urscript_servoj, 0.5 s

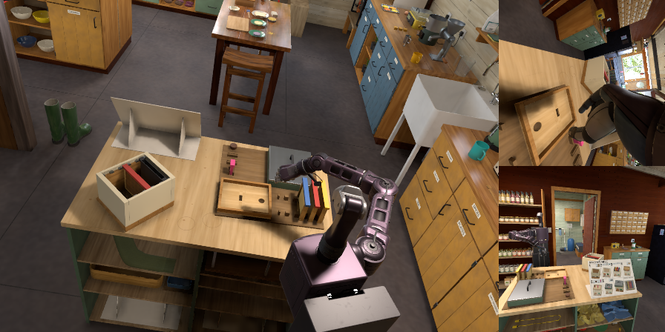R joints 92 45 -98 88 111 -43 -72, 587 -112 227, 48 2 -88, -7 100 -2, 17, tips 12 19 105, 13 60 106, 5 37 62, -8 34 55, -18 33 50. Torso joints 763. Base. Camera -469 517 1327, 69 -31 -65, -27 -95 17
servoj([1.6071, 0.7922, -1.7036, 1.5292, 1.9428, -0.7455, -1.2531])
rq_move(202)
set_thumb([0.012, 0.019, 0.105])
set_index([0.013, 0.060, 0.106])
set_middle([0.005, 0.037, 0.062])
set_ring([-0.008, 0.034, 0.055])
set_little([-0.018, 0.033, 0.050])
set_torso([0.763])
set_base([0.000, 0.000, 0.0000])

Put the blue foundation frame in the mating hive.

servoj([1.5165, 0.9449, -1.6877, 1.4234, 2.0264, -0.7326, -1.3045])
set_base([0.000, 0.000, 0.0001])
